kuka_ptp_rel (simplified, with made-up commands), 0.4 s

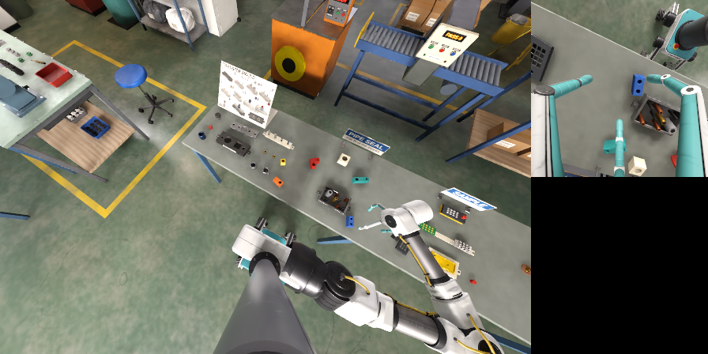R joints 57 89 -62 135 85 -87 -34, 378 -407 131, 0 0 -100, 17 99 0, 118, tips 0 -65 200, 57 33 200, -57 33 200. Torso joints 426. Base. Camera 31 15 1065, 32 17 -93, 46 -89 -1

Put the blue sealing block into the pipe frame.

PTP_REL {A1 -3.90, A2 -5.71, A3 -2.98, A4 0.80, A5 -7.55, A6 1.67, A7 9.81}
GRIP(83.8)
SET_thumb({thumb_x 0.0, thumb_y 15.4, thumb_z 0.0})
SET_index({index_x -12.3, index_y -7.1, index_z -0.1})
SET_middle({middle_x 12.7, middle_y -7.4, middle_z 0.0})
